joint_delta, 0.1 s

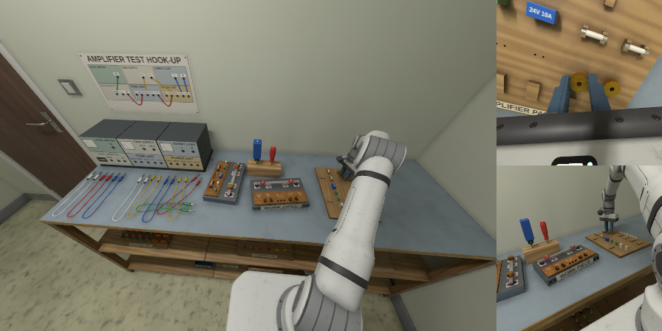R joints 27 59 63 0 59 -140, 680 -318 41, 0 0 -100, 92 38 0, 23. Torso joints 531. Base. Camera 7 157 717, 73 6 -68, 9 -100 0

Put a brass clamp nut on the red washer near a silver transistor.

R499472500500528506490 B500500500
